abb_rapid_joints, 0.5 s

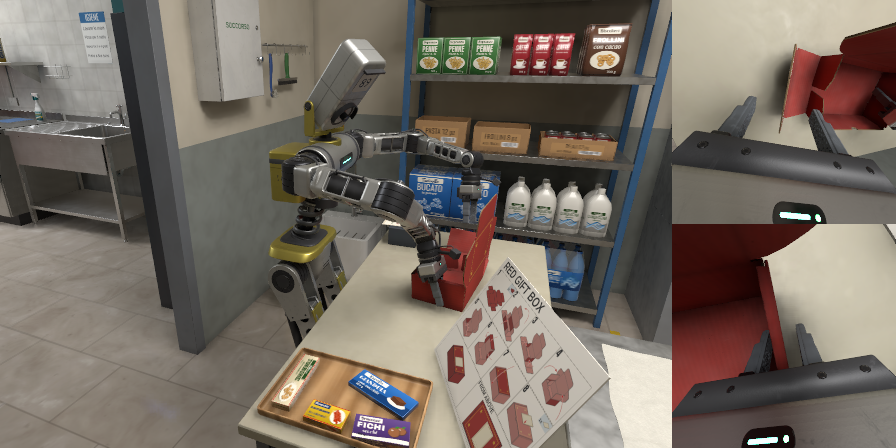R joints 89 20 -125 102 57 -68 104, 450 -116 25, 36 -19 -91, -16 -98 14, 33. L joints 85 56 -90 93 97 -73 22, 490 247 156, 8 -26 -96, -23 -94 24, 75. Torso joints 440. Base. Camera 543 -1261 700, -32 87 -36, 94 35 0
T_ROB_R: MoveAbsJ [89.4,20.4,-124.7,101.8,57.5,-67.5,103.6], vmax, fine, tool0;
T_ROB_R: g_MoveTo 33.3;
T_ROB_L: MoveAbsJ [85.2,56.0,-90.4,92.7,96.9,-72.9,22.0], vmax, fine, tool0;
T_ROB_L: g_MoveTo 74.6;
Set_torso [439.5];
Set_base [0.0,0.0,0.0];

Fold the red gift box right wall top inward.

T_ROB_R: MoveAbsJ [87.9,19.0,-125.8,100.4,55.5,-68.1,105.5], vmax, fine, tool0;
T_ROB_R: g_MoveTo 33.2;
T_ROB_L: MoveAbsJ [66.4,52.9,-80.5,60.3,127.3,-73.5,-13.2], vmax, fine, tool0;
T_ROB_L: g_MoveTo 77.3;
Set_torso [438.7];
